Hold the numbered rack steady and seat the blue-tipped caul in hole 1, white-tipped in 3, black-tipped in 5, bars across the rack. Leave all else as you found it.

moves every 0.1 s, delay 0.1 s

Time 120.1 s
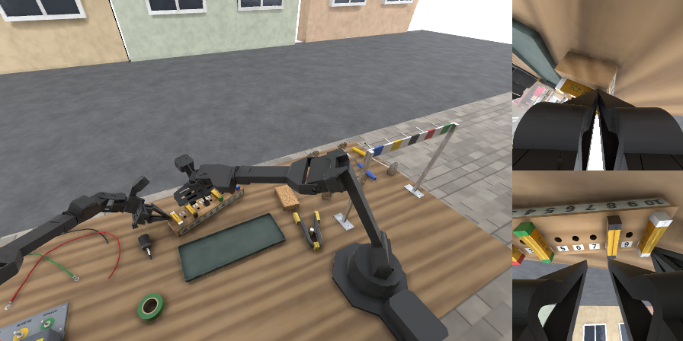C540 R443647385468585542428507431024 L425658375575562524445537575000

R466497470
R477499483
R486497495501500504500
R491493501
hold
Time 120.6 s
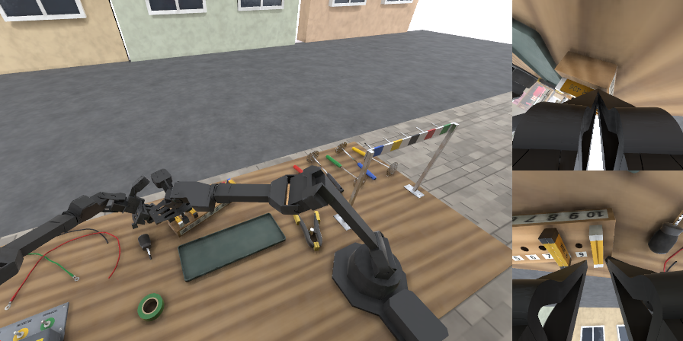C540 R432650373468585542428507431024 L425658375575562524445537575000

hold
hold
R495490506501501504500
R495493509502502504500
R497499510501502503500
R499505509501502502500
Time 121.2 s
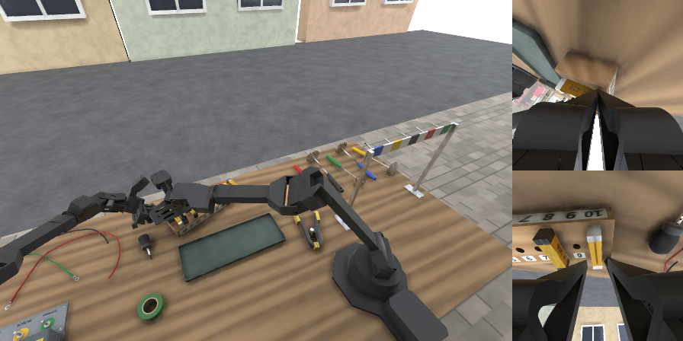C540 R431651373468585542428507431024 L425658375575562524445537575000

R499505507501501501500
R499505505
R498501503
R498498503
hold
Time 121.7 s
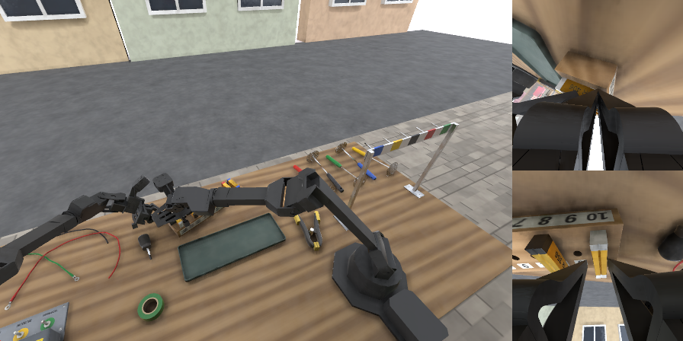C540 R431656375469585543427508432024 L425658375575562524445537575000

R498494503
hold
hold
R498492503500500502475
hold
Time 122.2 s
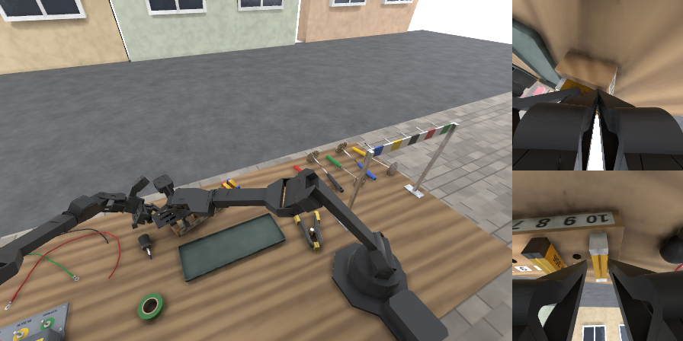C540 R431657375469585543427508432024 L425658375575562524445537575000

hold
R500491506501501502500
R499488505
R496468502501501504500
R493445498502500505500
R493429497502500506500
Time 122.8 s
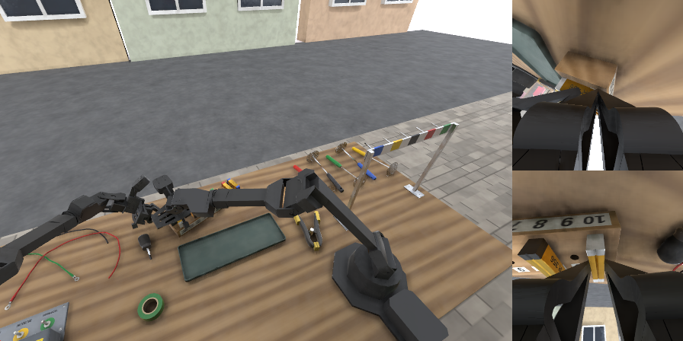C540 R430657374468585542427507432014 L425658375575562524445537575000

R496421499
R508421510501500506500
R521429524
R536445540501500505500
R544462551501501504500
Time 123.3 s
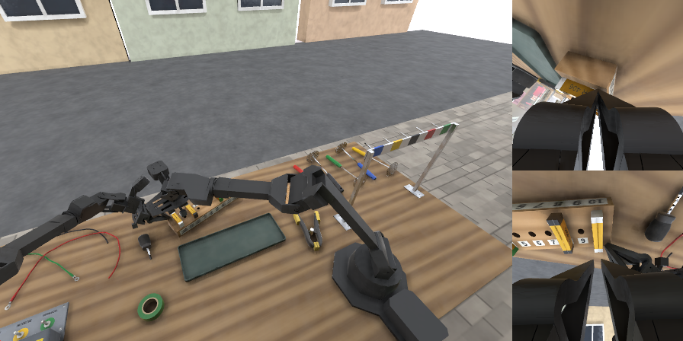C540 R432640374468585543428508431004 L425658375575562524445537575000

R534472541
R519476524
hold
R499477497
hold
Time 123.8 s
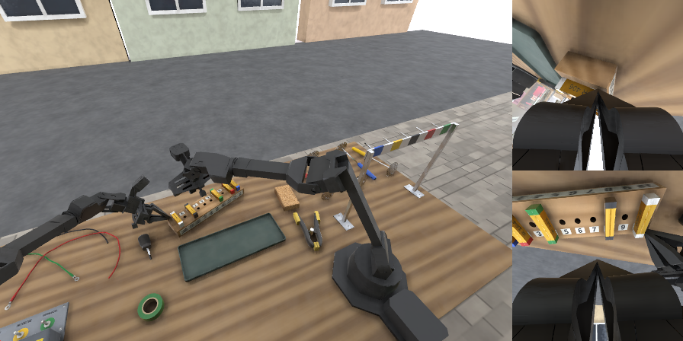C540 R444637388470585543427508432000 L425658375575562524445537575000

R498484501501500503500 L501484504503500499500
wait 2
R497484501
hold
R496485501501500504524 L501485504
R492489496 L499492504502499499500
R487495489501499503500 L497501503501499499500
R479502478 L496505502
R472507466 L495508501500500500500
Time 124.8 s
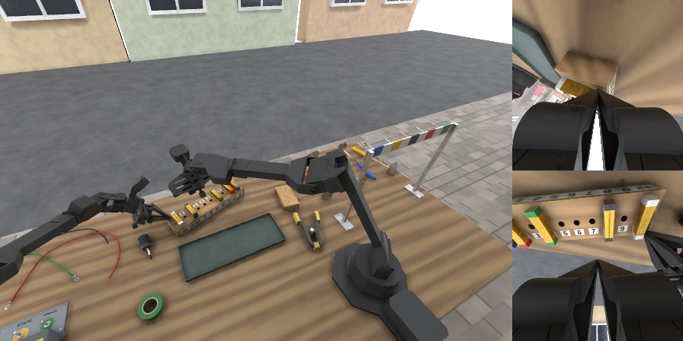C540 R443638388470585543426508433005 L425658375575561524445537575000

R468509460500498503500 L494509500
R467510460
R473508471500498503500
R480506483
R487500494
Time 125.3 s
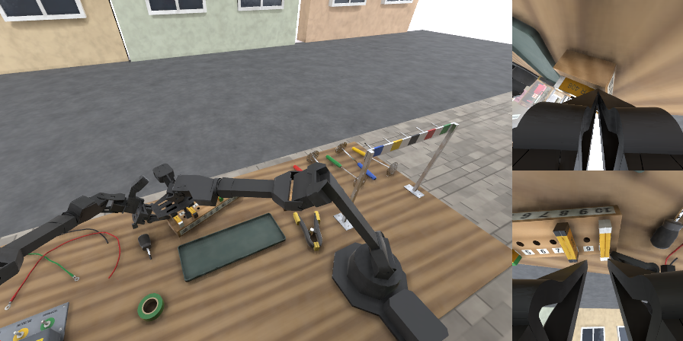C540 R433647374469586541428507431024 L425658376576560525446537575000

R491495500
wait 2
R494487500
hold
R494487500501500504500
R494489502502500505500
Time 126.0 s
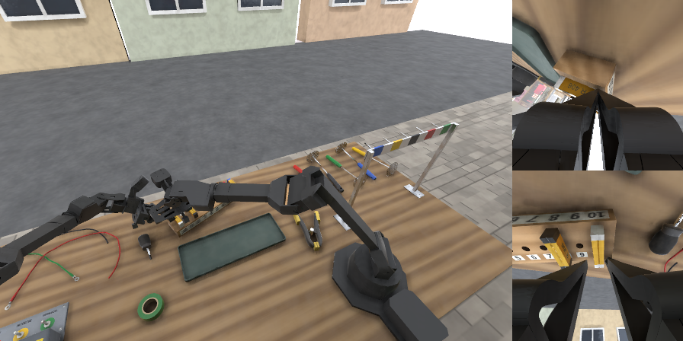C540 R432650373470586541428508431024 L425658376576560525446537575000

R493491505502501505500
R495495506
R499501506
R500505506501501502500
R500509506
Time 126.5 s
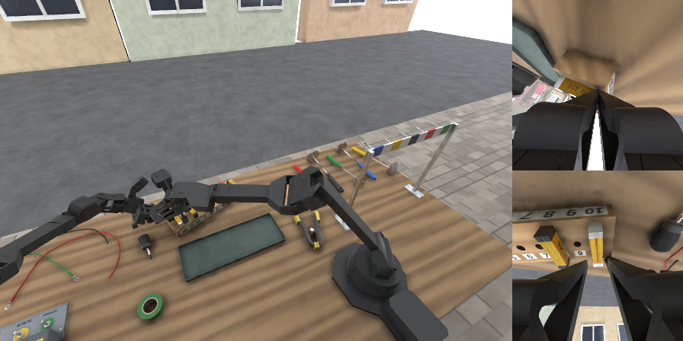C540 R431650374468585542428507431024 L425658376576560525446537575000

R499508506
R498505505
R497501504
R497498504
hold
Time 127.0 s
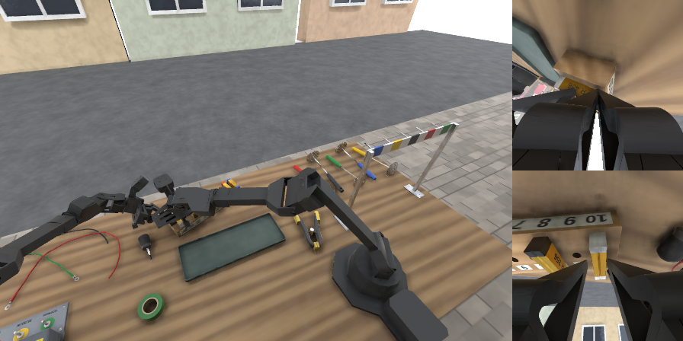C540 R431656374468585542428507431024 L425658376576560525446537575000

hold
hold
hold
R498491504501501503476
hold
hold
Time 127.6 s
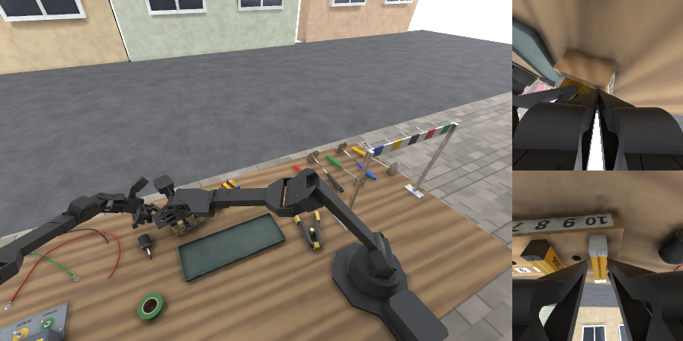C540 R431657374468585543427507432020 L425658376576560525446537575000

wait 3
R499481503501500502500
R497461500501500504500
R497442498501499505500
R497426497 L496509499
R502417503
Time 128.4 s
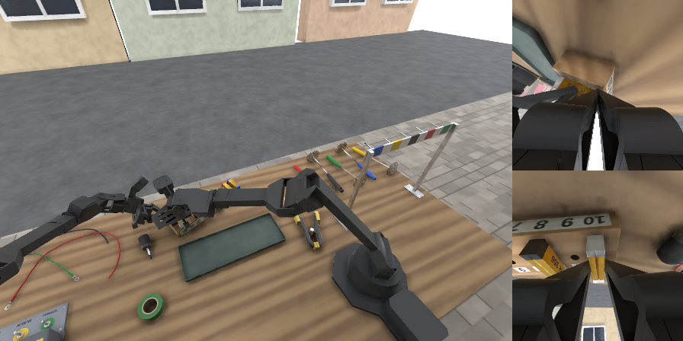C540 R431656374469585542428507431014 L425658376576560525446538575000

R513420516501500506500
R527433531501501505500
R540448547501501505500
R550464558
R553473560500501504500
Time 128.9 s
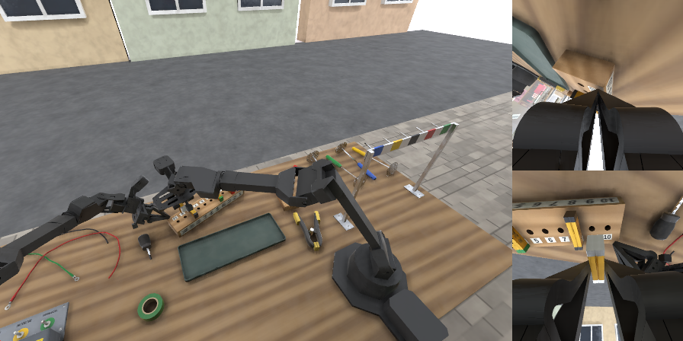C540 R437639378468585541429507430014 L425658376576560525446538575000

R553477557
R552479554
R545484547501500505500
R532491536
R519499523502499504500
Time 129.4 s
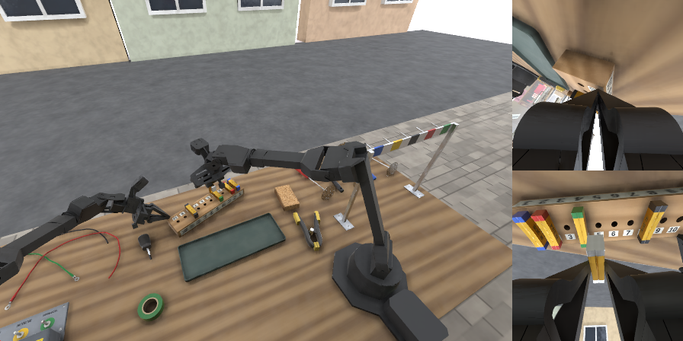C540 R458640401470587540428507431014 L425658376576560525446538575000

R508505512502499503500
R503504506502498502500
R501501505
R501498505
hold
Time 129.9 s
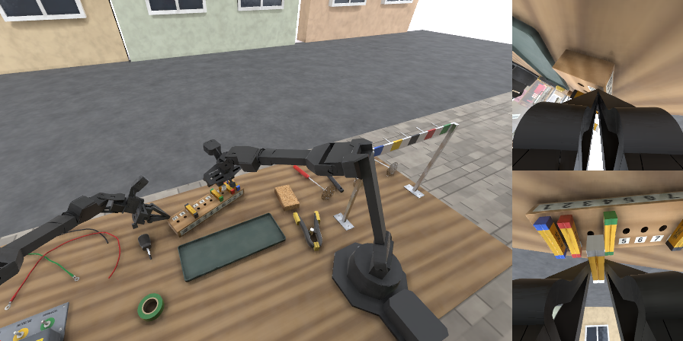C540 R464646406469587539429507430014 L425658376576560525446538575000

hold
hold
R501495505501500502500
R503498507
R503500507
R503500507
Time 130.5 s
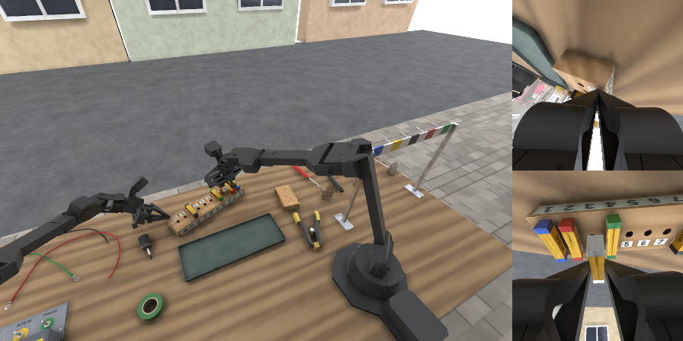C540 R465648406470587539429507430014 L425658376576560525446538575000

R501498506
R499497505
R499497504
R500498503
hold
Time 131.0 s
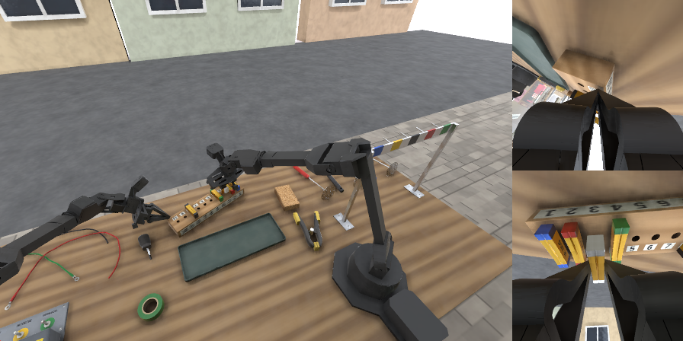C540 R466651407469587539429506430014 L425658376576560525446538575000

hold
hold
R500494503
R500495503
R498500500501500502500
R496507498502499502500
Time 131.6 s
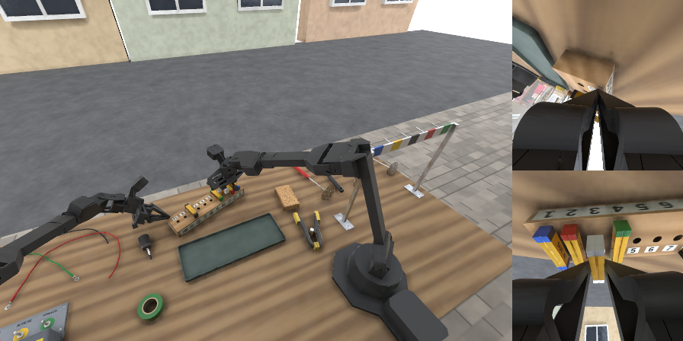C540 R466652407469587539429506430014 L425658376576560525446538575000

R496512497502498502500
R496514497502498502510
R496509497501499502505
R496503498
R494494500
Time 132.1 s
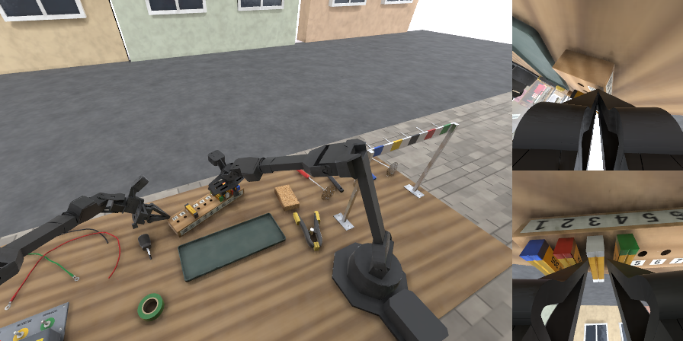C540 R466658407468586540430507429020 L425658376576560525446538575000

R493487501502499502500
R493477502502499504500
R493466503503499505500
R493455504
R491446504504500506505
R481451492503501505500
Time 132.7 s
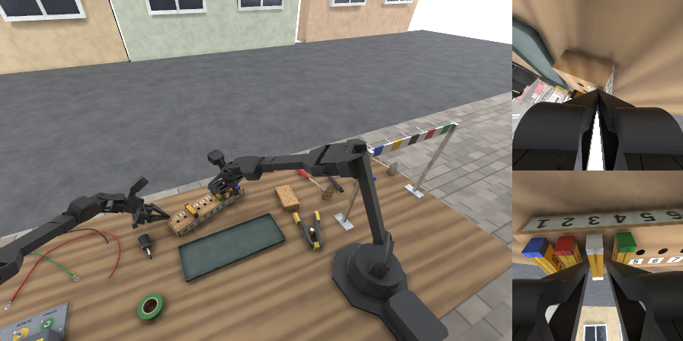C540 R466655407468586539430507429020 L425658376576560525446538575000

R469463477502501503500
R454471458502500503500
R443479445502499503500
R441487442502499503500
R444490446502500503500
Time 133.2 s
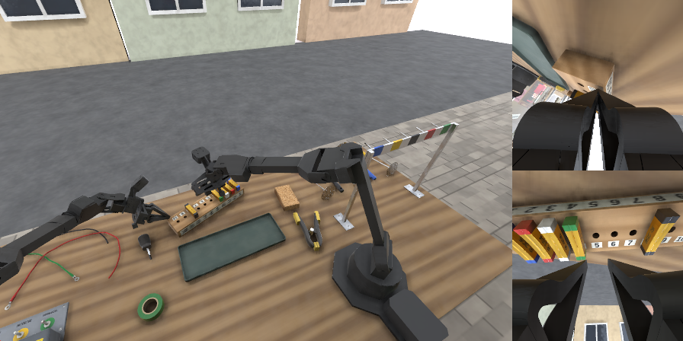C540 R453647395468585541429506430024 L425658376576560525446538575000

R457496462
R470501477
R483500492
R490496500
hold
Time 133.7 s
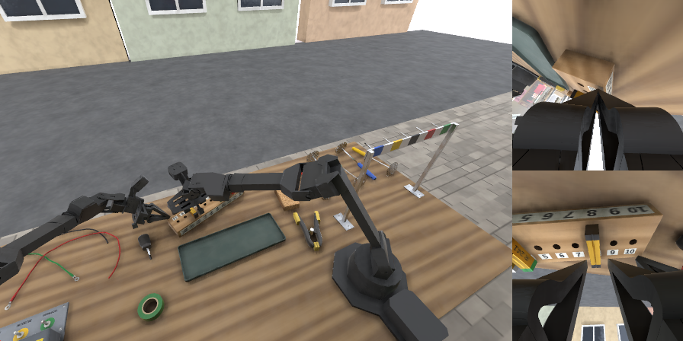C540 R441651382468585541429507430024 L425658376576560525446538575000

R493488501501500504500
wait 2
R497492504501501503500
R500498506
R501502507
R502505507
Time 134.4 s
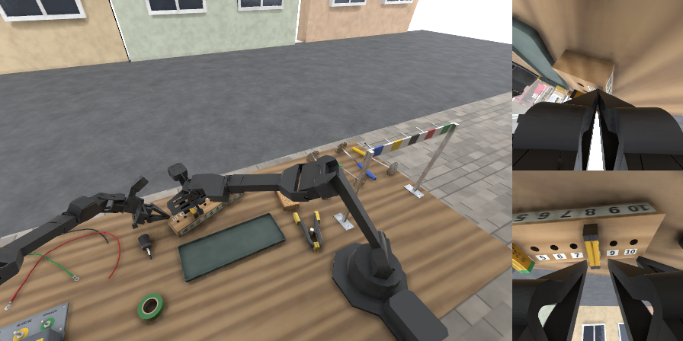C540 R440652382467585542428507431024 L425658376576560525446538575000

R501504506
R499502505
R499500503
R499499503
hold
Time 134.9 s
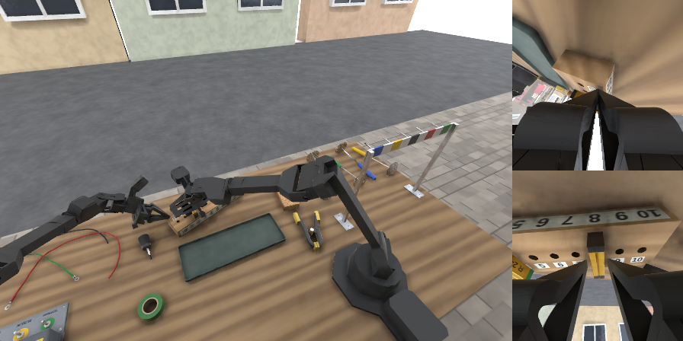C540 R441656383467585542428507431024 L424658376576560525446538575000

hold
hold
hold
R498493503500500501475
hold
R498493503
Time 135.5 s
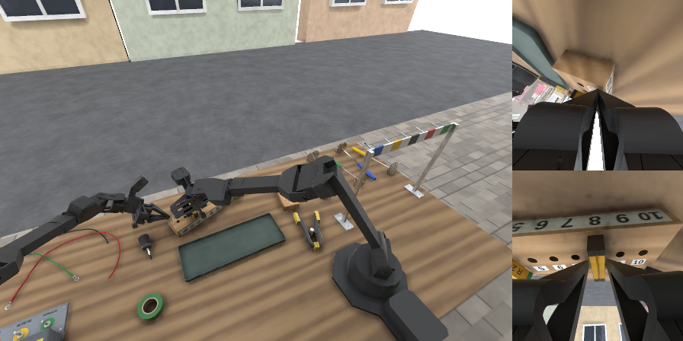C540 R441657383468585542428507431017 L424658376576560525446538575000

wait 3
R497479503501500503500
R494457500502500506500
R493438499502500507500
R493422499
R500421505502500507500
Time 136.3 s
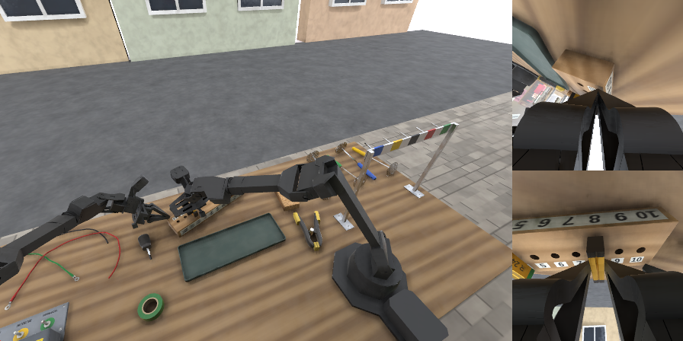C540 R441653383468585541428507431014 L425658376576560525446538575000

R512435516502500506500
R524453527501500504500
R533468538
R533478539501501504500
R525482532
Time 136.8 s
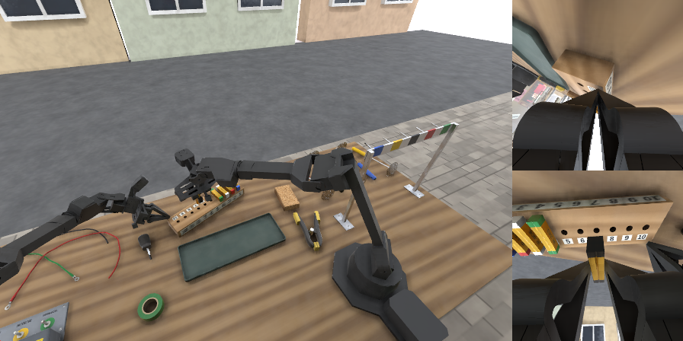C540 R448642389469586541429507430014 L424658376576560525446538575000

R515483520
R507483511502499505500
R503486507502499504500
R501491506502500503500
R500492506
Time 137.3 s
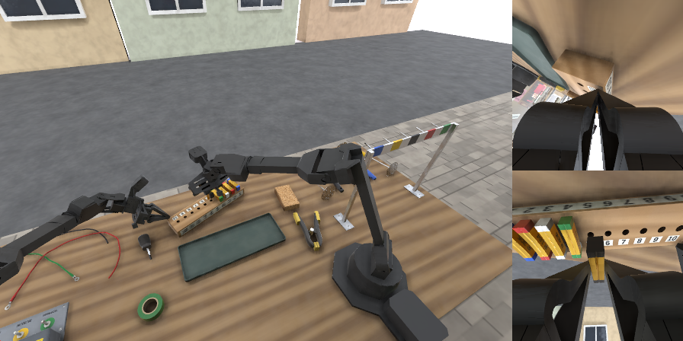C540 R454645396469586540429507430014 L424658376576560525446538575000

R499491505
R498490505501501503500
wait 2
R500489506
R502489508502500504500
R503493508
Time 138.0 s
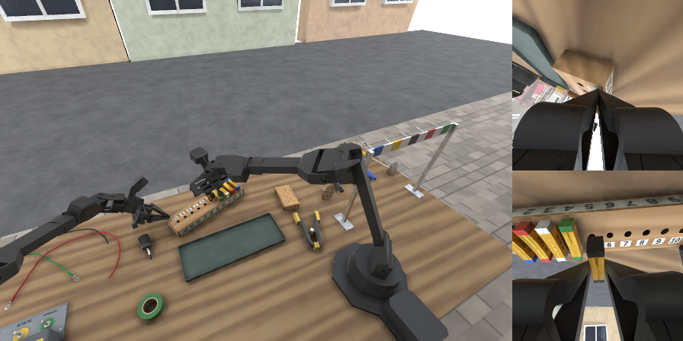C540 R455646396469586541429507430014 L424658376576560525446538575000

R502496507501500503500
R501496506
R499496504501500502500
R499498503
R499498502
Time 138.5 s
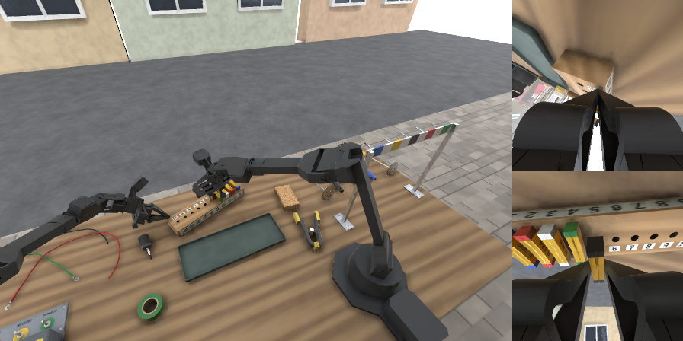C540 R456649397469586540429507430014 L424658376576560525446538575000

R499497502
hold
R499495502
hold
R499495502
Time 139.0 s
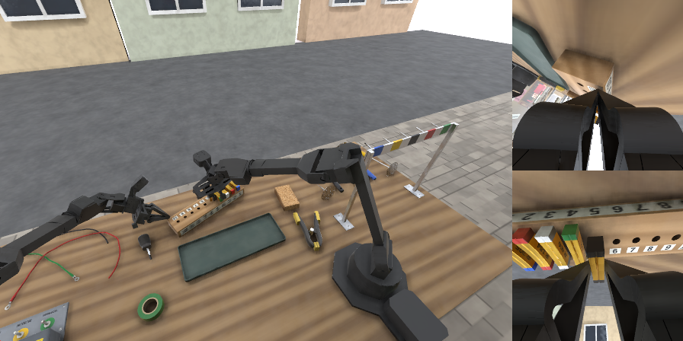C540 R456651397468586541429507430014 L424658376576560525446538575000

R498499500501500502500
R496505498501499502500
R496511498
R496513498501499502510
R497508499501499502505
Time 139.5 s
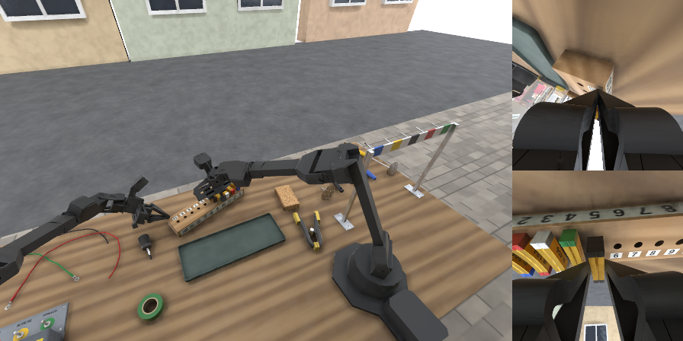C540 R456654397468586540429506430014 L424658376576560525446538575000

R496501500
R495493501
R494486502502500503500
R494474504502500504500
R493462505503500506500 L496506499
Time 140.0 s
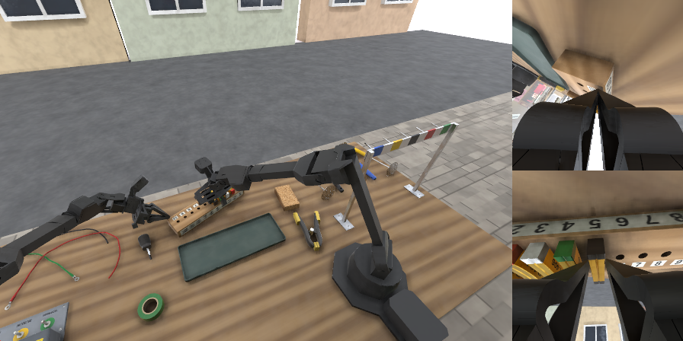C540 R456658397468586540429507430019 L424658376576560525446538575000

R494451505 L495490501502500501500
R496441505503500506530 L493472503504500501500
R500437499 L489456503504499500500
R505438491502500505500 L484440502505499499540
R512441484 L477429499505499498500
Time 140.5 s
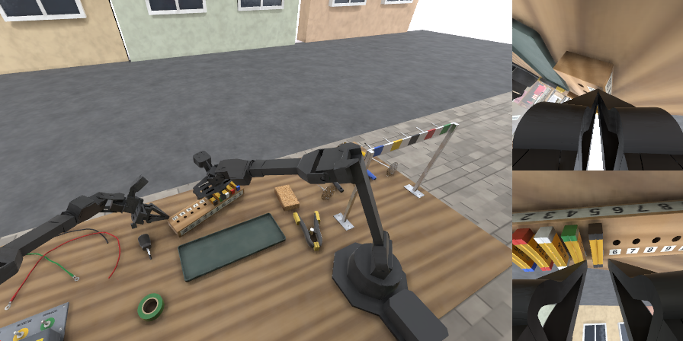C540 R456650397468585541429507430029 L424657375575561524446538575000

R516445478 L471428495504499498500
R517456477502499503500 L471438493
R513464482 L476449494
R508473489 L486461496
R504478494 L494470498
